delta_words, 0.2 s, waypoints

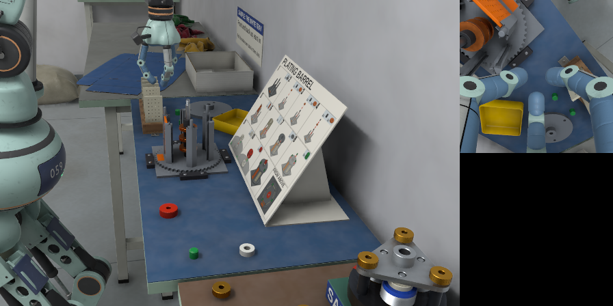R -163 365 1207, -2 100 -1, -49 0 87, 22, tips 0 -19 147, 17 10 147, -16 9 147. Base. Camera 556, 1 43 90, 100 -3 0

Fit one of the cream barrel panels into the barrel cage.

R left 16 down 15 away 50 tipaway 1 cw 6t500501500i500500500m500500500 B500500500
